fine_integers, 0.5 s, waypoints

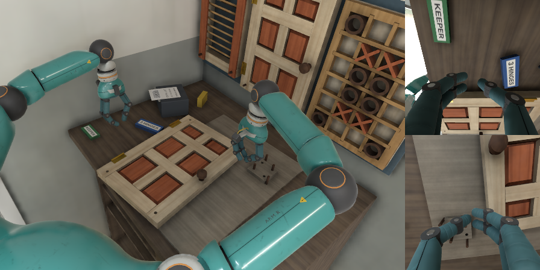R 562 -278 92, 1 8 -100, 53 85 8, 0, tips 0 -11 141, 12 7 143, -12 6 143. L 620 166 84, -12 -18 -98, 85 -52 0, 18, tips 0 18 146, 12 -17 147, -12 -17 147. Base. Camera -128 -286 742, 75 16 -65, 25 -97 6
56228,-27776,9236,-8546,-30065,-1315,21,0,-1069,14104,1152,675,14304,-1151,649,14298,61954,16638,8449,26429,14772,-2882,1792,0,1799,14558,1152,-1676,14656,-1152,-1731,14670,0,0,0

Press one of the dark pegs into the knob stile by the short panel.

60007,-31957,7436,-8832,-30118,46,1515,0,-1669,14604,1152,1575,14704,-1151,1549,14698,62075,16798,8322,26431,14794,-2868,1881,0,1792,14510,1152,-1668,14647,-1152,-1658,14704,49,26,0
